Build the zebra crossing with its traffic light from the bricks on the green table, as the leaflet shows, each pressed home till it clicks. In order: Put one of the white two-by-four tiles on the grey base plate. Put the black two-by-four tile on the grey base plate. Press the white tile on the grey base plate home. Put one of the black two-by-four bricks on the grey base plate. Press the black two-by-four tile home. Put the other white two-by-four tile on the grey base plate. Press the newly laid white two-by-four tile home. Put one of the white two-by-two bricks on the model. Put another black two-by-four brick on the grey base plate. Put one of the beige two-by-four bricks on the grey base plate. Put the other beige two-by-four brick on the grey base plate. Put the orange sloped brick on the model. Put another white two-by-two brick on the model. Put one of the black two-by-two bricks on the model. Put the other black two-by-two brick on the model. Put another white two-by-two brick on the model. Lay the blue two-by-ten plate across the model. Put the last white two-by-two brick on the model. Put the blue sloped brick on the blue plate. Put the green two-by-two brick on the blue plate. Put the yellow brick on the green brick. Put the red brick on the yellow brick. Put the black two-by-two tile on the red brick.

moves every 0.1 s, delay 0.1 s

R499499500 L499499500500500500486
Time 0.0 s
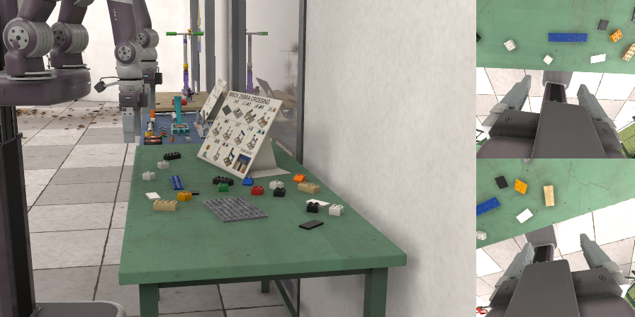C513 R428576625501600500503500400094e409453627 L426569703499600500502500400094e398448713

R502504496 L500505495500499500500
R506512489 L502514487500498500500
R512523478 L504526475500495500500
R519533467 L507537463499492499500
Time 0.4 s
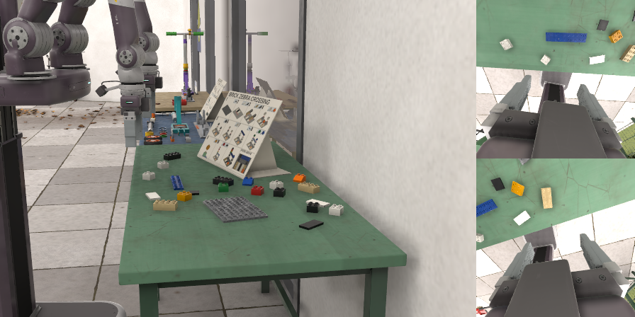C513 R430580621501600500502500400094e411455625 L426573699499600501505501400094e400450710

R522538462500500500500 L508543457499490499500
R522538461 L508546455499489499500
R518532467 L507547455499488499500
R512522477 L506546455499488499500
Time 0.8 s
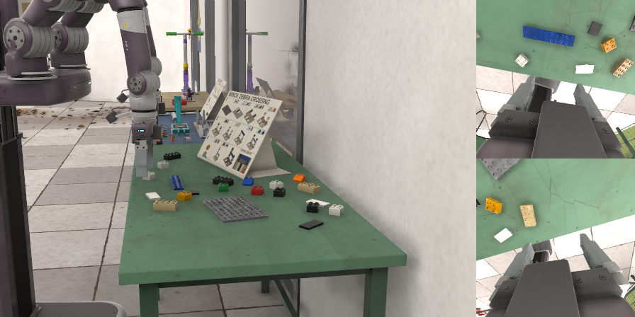C513 R440597605500600501503501400094e420471612 L430593680499600501521501402080e409467695

R506512488 L506545456498489499500
R502504496 L507544457498490499500
L506537465498492499500
L504526475498495499500
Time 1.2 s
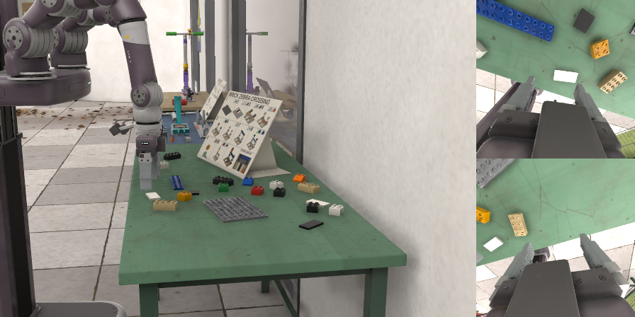C513 R443602600500600500502500400094e423479607 L433613661499600501536501407080e412489681

L502514485499497499500
L501505494
hold
L499499501499500500500
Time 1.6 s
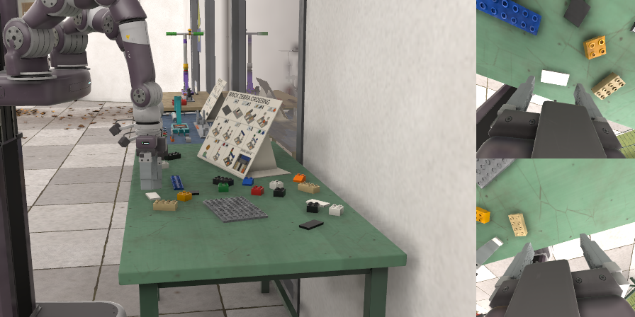C513 R443602600500600500502500400094e423479608 L435619656500600501540501408080e411499677

L499499501
hold
hold
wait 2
R499498502 L499498502
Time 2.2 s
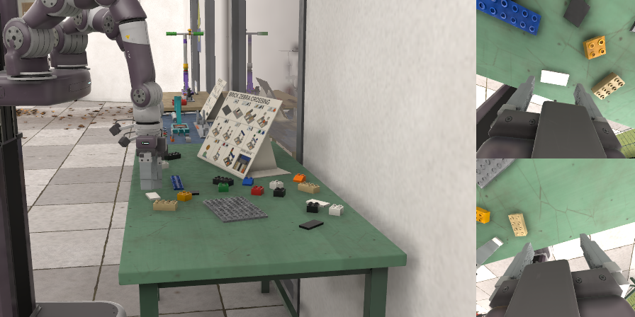C513 R443602600500600500502500400094e423479608 L435619656500600500540500408080e411499677

hold
R499498501
hold
hold
L497508500500501500500
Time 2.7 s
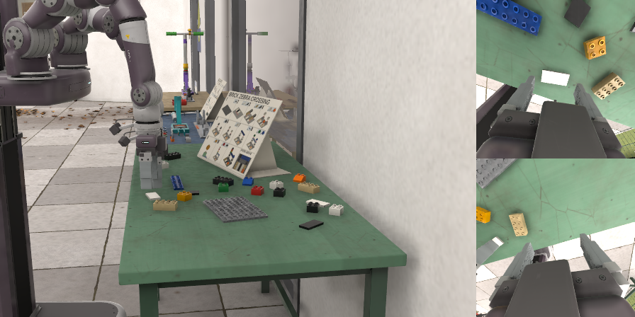C513 R443602601500600500502500400094e422478608 L435619656500600500540500408080e411499677

L496517500
L497520501
L499518501
L499510501
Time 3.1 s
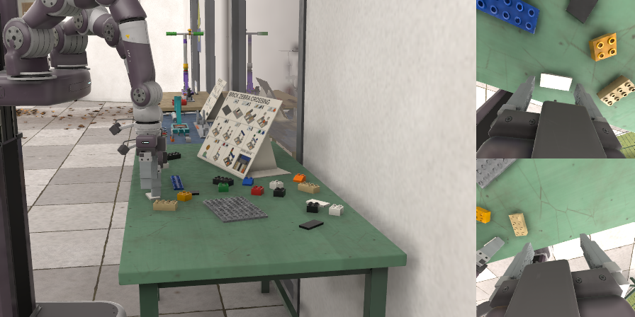C513 R443602600500600500502500400094e422478608 L434626656500600501539501408080e411504676

L499502501
hold
hold
L499499500499500500460
L499499500499500500460
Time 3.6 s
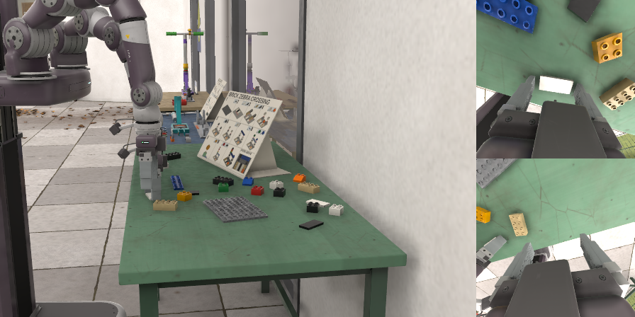C513 R443602601500600500502500400094e422478608 L434628656500600500539500408080e412507676

L500499501500500499460
L500499501500500499490
L499499501500500500490
L499499501500500500490
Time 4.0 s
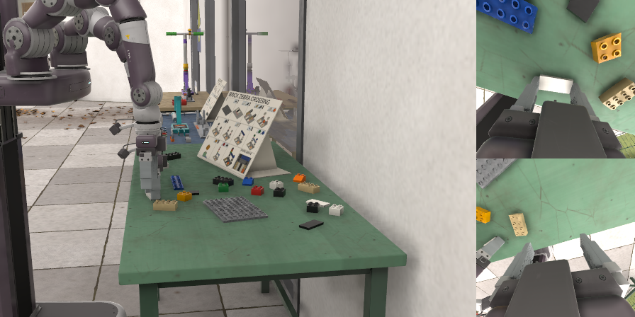C513 R443602601500600500502500400094e422478608 L434628656500600500539500408063e411507676

hold
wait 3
L499486501
L499472501
L499468501
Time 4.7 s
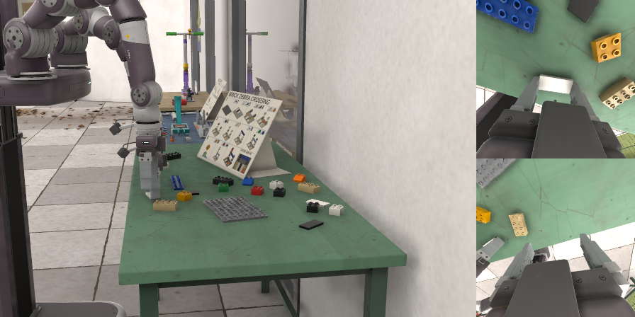C513 R443602600500600500502500400094e422478608 L434626656501600500539499408063e411505676

L498472501
L499483501
L499494501
R499499501
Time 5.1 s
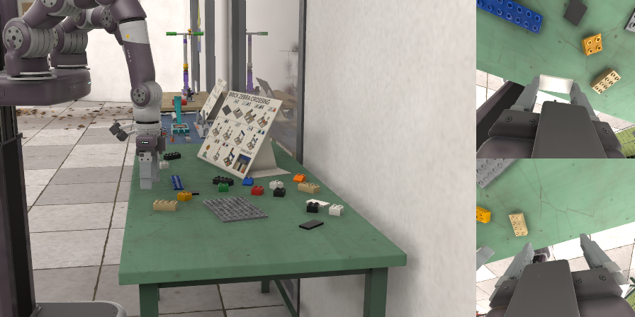C513 R443602601500600500502500400094e422478608 L434615656500600500539500408063e410494677

hold
hold
B503496504
B508488511
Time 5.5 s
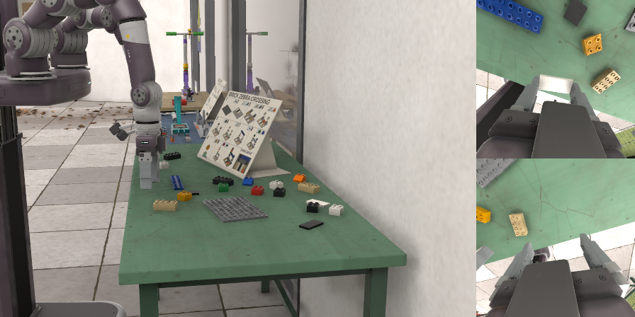C513 R443602601500600500503500400094e422478608 L434614656500600500539500408063e410494677

B514479518
B520472525
B525465532
B530459537
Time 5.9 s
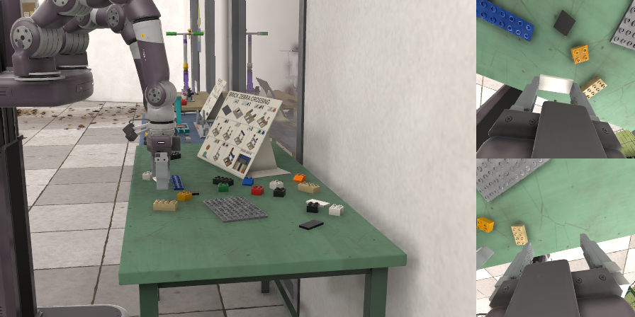C513 R455601598501600500509500400094e432478604 L442614652501600500545500411063e416494673

B534454542
B536451545
B538448548
B539447549
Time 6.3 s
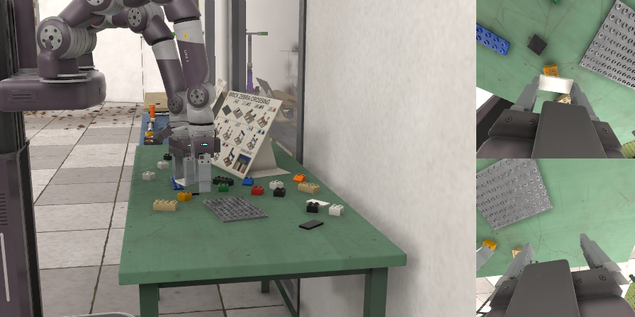C513 R482602593500600500522500402094e457478597 L462614645500600500556500417063e432494663

B539447549
B538448548
L499499501 B536451545
B533455541
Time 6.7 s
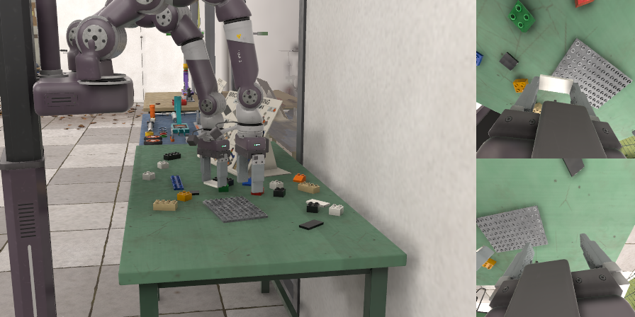C513 R512602593500600500536500407094e486478593 L484615641500600500568500427063e452494655

B529460537
B524466531
R498498501500500500500 B519473525
B513481517
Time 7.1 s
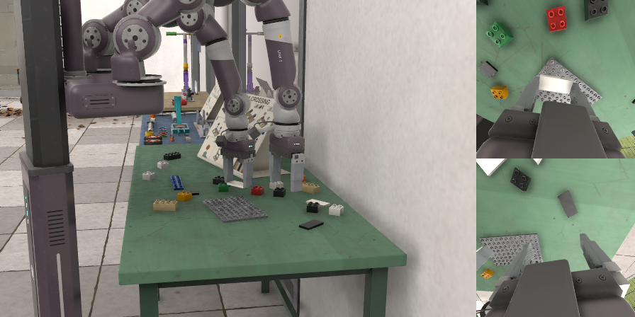C513 R533602595500600500546500411094e509478593 L501615640500600500576500435063e468494650

B508489510
hold
hold
hold
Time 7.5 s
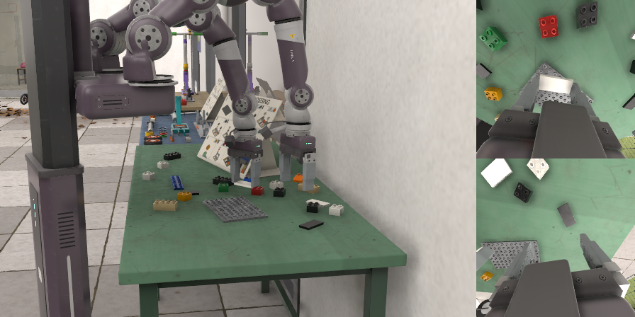C513 R538602596500600500549500413094e516478593 L504614641500600500577500437063e474494649

hold
hold
hold
hold
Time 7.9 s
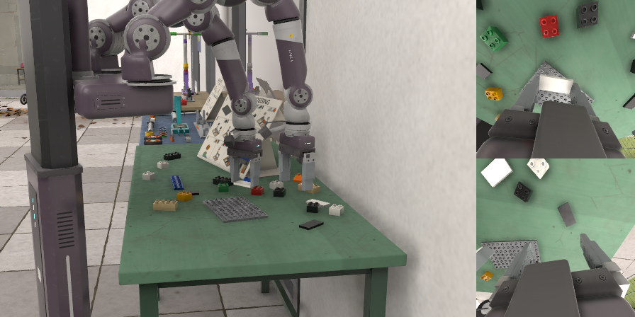C513 R538602596500600500548500413094e516478593 L504614641500600500577500437063e473494649

hold
R502504498500510500486 L493500497500513500500
R506511496500521500500 L489501494500526500500
R507513495500527500500 L489502493500531500500
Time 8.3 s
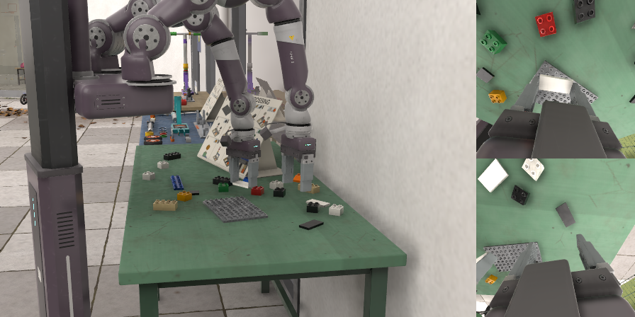C513 R539603596500600500539500408080e517479593 L502615640500600500568500427063e473494649

R506512496499529500500 L489501493500531500500
R506511496499530499500 L489501494500531500500
R506510497499530499500 L489501495500532500500
R506510496500529499500 L490501495500532500500
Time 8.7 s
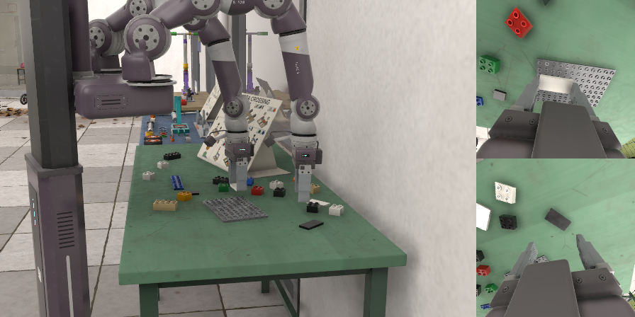C513 R542609594500600500495500400080e519486591 L498616637500600500526500403063e472494646

R506511496500529500500 L491501495500532500500
R506511496500530500500 L491502494500532500500
R506511496499529499500 L490502495500533500500
R506511496499526499500 L490501495500532500500
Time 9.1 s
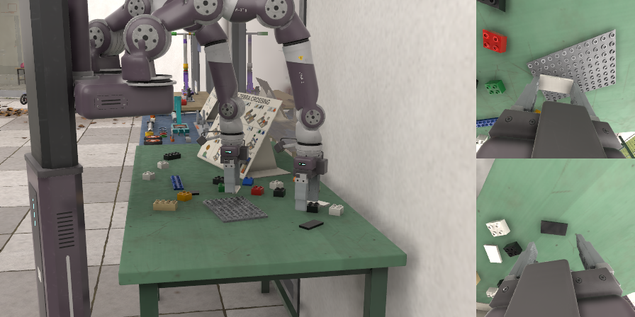C513 R546615592499600500451500413080e521492590 L494617634500600500476500403063e471494644

R506511496500522499500 L490501495500532499500
R503506498500514500500 L490502495500532499500
L490502494500532500500
L490502494500532500500
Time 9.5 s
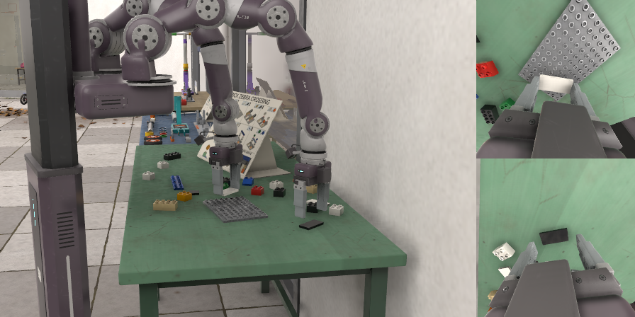C513 R548619591499600500429499429080e522497589 L491618632500600500433500426063e469494641

R499499500 L489504494500531500500
R499499500 L490507495500525500500
L492509496500518500500
L495506498500509499500
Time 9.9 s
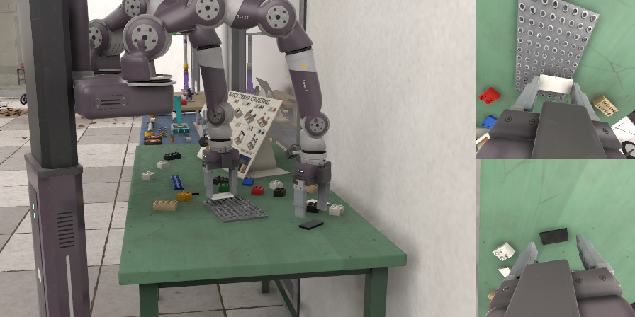C513 R548619590500600500430500429080e522497589 L487620629499600500408499460063e468495639

L498501500500502499500
hold
L499499500500500500500
R499500501
R500507501 L499500499
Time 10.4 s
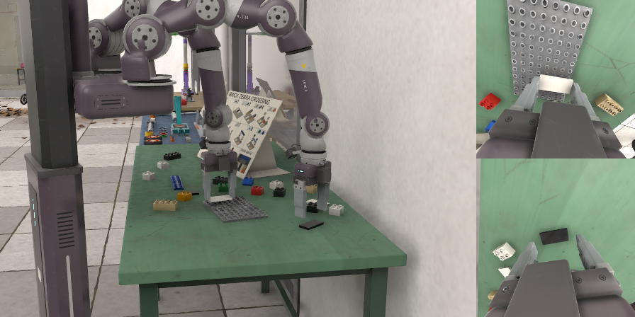C513 R548619591500600500430500429080e522497589 L486622629500600500406500465063e468497638

R500514502 L498502499
R500516502500500499500 L498505499
R499515501 L499508500
R498508500 L499507501
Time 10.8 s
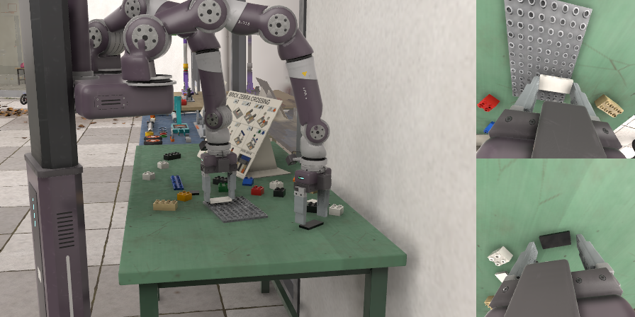C513 R549624591500600500430500429080e523502589 L486623628500600500406500465063e468498637

R499501500 L499503501
L499501500
L499501500
hold
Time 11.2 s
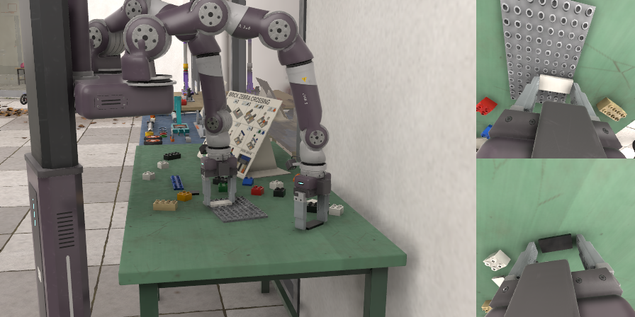C513 R549626591500600500430500429080e523504589 L486625628500600500406500465063e468500637

hold
R499499500500500500460
R499499500500500500460
R499499501500500500460
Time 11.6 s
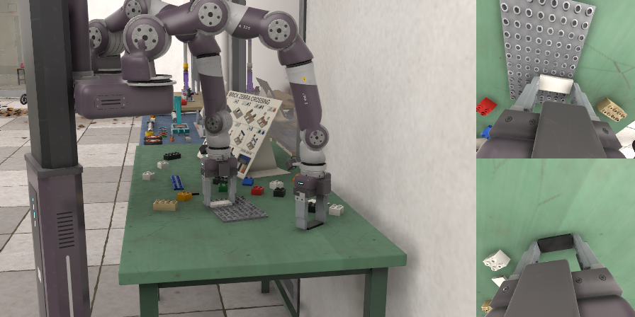C513 R549626591500600500430500429063e523504589 L486625628500600500406500465063e468500637

R499499501500500500490
R499499500500500500490 L498502501
R499499500500500500490 L498505501
L498507501
L499510501
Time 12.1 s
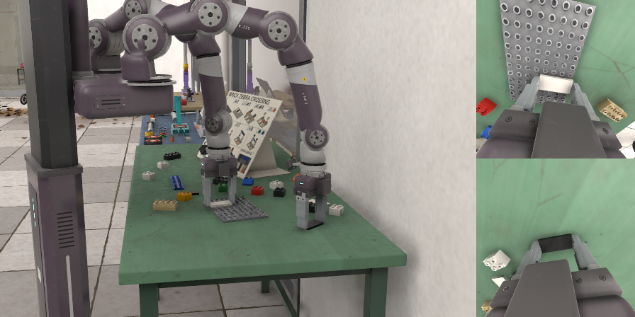C513 R549626591500600500430500429063e523505589 L486626628500600500406500465063e468501637

L499511501
hold
L498509501
hold
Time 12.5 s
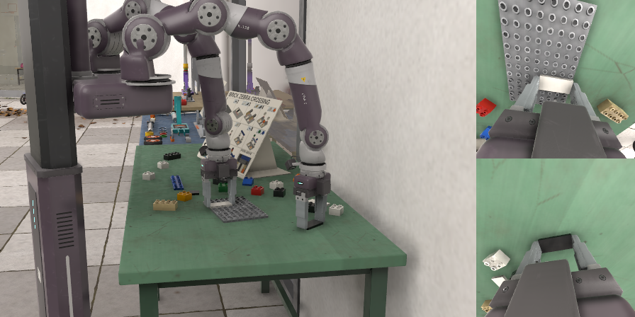C513 R548626591500600500430500429063e523505589 L486626628500600500406500465063e468502637

hold
hold
L498504501
L498500501
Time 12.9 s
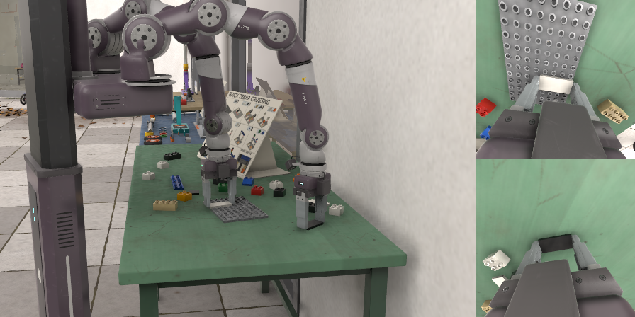C513 R548626591500600500430500429063e523505589 L486626628500600500407501465063e468502637

L498499500
L499499500500500501510
L499499500500500501509
hold
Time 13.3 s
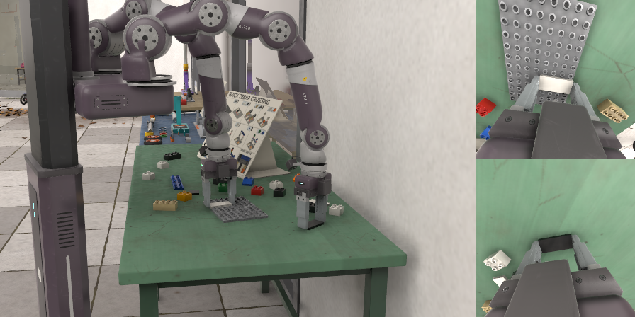C513 R549626591500600500430500429063e523504589 L486626629500600500406500465071e468501637

L499499500
L499498500
L499494500
L499491500500500499460
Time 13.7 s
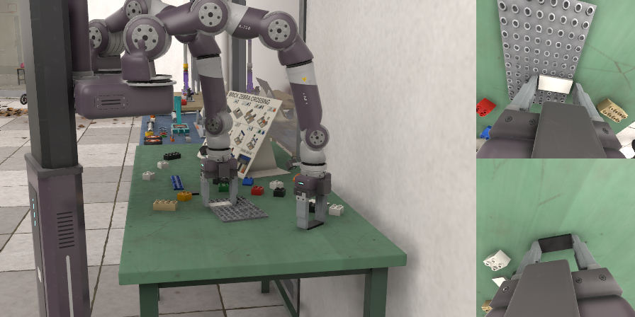C513 R549626591500600500430500429063e523504589 L486626628499600500407499465072e468501637

L499493500500500500460
L500497499500500500470
L500499499
hold
